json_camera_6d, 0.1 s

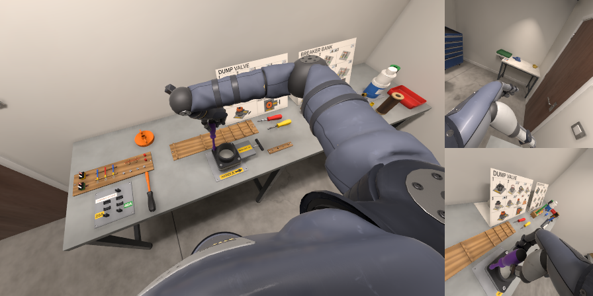R -35 -87 652, 2 55 84, 71 -60 37, 20, tips 15 26 124, 24 64 125, 6 59 125, -10 43 56, -22 42 51. L -506 -1 182, -65 -15 74, 63 -65 42, 96, tips 15 12 123, 21 -106 124, 4 -106 125, -13 -107 122, -28 -104 102. Base. Head -22 57. Camera 1616, 0 -54 -84
{"right": {"position": [-0.035, -0.087, 0.652], "rotation": [-0.703, -0.588, 0.399, 0.711, -0.596, 0.374], "gripper": 0.020, "thumb": [0.015, 0.026, 0.124], "index": [0.024, 0.064, 0.125], "middle": [0.006, 0.059, 0.125], "ring": [-0.010, 0.043, 0.056], "little": [-0.022, 0.042, 0.051]}, "left": {"position": [-0.506, -0.001, 0.182], "rotation": [-0.419, -0.741, -0.525, 0.629, -0.654, 0.420], "gripper": 0.096, "thumb": [0.015, 0.012, 0.123], "index": [0.021, -0.106, 0.124], "middle": [0.004, -0.106, 0.125], "ring": [-0.013, -0.107, 0.122], "little": [-0.028, -0.104, 0.102]}, "base": [0.000, 0.000, 0.000], "head": [-0.390, 1.000]}

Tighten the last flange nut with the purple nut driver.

{"right": {"position": [-0.036, -0.087, 0.653], "rotation": [-0.452, -0.742, 0.495, 0.892, -0.392, 0.228], "gripper": 0.005, "thumb": [0.019, 0.050, 0.117], "index": [0.021, 0.047, 0.119], "middle": [0.006, 0.054, 0.123], "ring": [-0.010, 0.042, 0.056], "little": [-0.021, 0.041, 0.051]}, "left": {"position": [-0.506, -0.002, 0.183], "rotation": [-0.419, -0.742, -0.523, 0.630, -0.653, 0.421], "gripper": 0.096, "thumb": [0.015, 0.012, 0.123], "index": [0.021, -0.106, 0.124], "middle": [0.004, -0.106, 0.125], "ring": [-0.013, -0.107, 0.122], "little": [-0.028, -0.104, 0.102]}, "base": [0.000, 0.000, 0.000], "head": [-0.388, 0.998]}
